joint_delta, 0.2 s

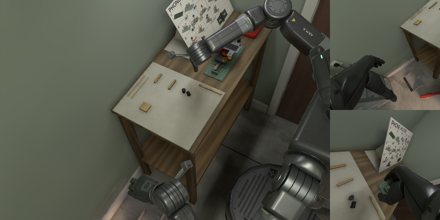R joints 116 15 -110 83 77 -101 121, 572 -123 965, 3 -6 -100, 53 -85 6, 26, tips 15 18 124, 15 76 125, 7 44 74, -10 40 66, -21 39 59. L joints 17 66 25 122 70 -98 20, 396 429 987, 0 0 -100, -100 0 0, 96, tips 15 12 123, 21 -106 124, 4 -106 125, -13 -107 122, -28 -104 102. Torso joints 226. Base. Camera 114 592 1926, 38 -40 -84, -82 -57 -10

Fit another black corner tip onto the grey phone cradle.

R451421480413500519537499t500500500i500500500m500500500r500500499l500500500 L501501500501501499501500 B500500500
